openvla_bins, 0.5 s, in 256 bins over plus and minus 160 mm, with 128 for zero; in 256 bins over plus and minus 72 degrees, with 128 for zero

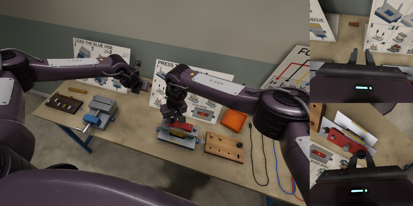R 84 83 715, 1 60 80, -94 27 -19, 25. L -66 -80 782, 17 10 98, 95 26 -19, 23. Base. Camera 1617, 0 -60 -80

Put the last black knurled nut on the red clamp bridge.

128 126 125 128 128 128 85 128 128 128 128 128 128 54 128 128 128
